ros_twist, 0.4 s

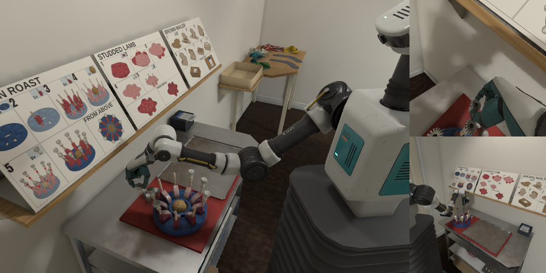R 645 -247 184, 0 13 -99, 97 -25 -3, 11, tips 15 29 124, 15 66 125, 7 44 65, -10 40 58, -21 40 53. Base. Camera 507 515 884, -11 -83 -54, -99 11 3

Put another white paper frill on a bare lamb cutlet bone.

twist: {linear: {x: -0.140, y: 0.151, z: 0.066}, angular: {x: -0.15, y: 0.17, z: 1.23}}
gripper: {position: 0.000}
thumb: {thumb_x: 0.000, thumb_y: 0.000, thumb_z: 0.000}
index: {index_x: 0.000, index_y: 0.000, index_z: 0.000}
middle: {middle_x: 0.000, middle_y: 0.003, middle_z: -0.006}
ring: {ring_x: 0.000, ring_y: 0.001, ring_z: -0.003}
little: {little_x: -0.001, little_y: 0.003, little_z: -0.003}
cmd_vel: {linear: {x: 0.000, y: 0.000}, angular: {z: 0.000}}
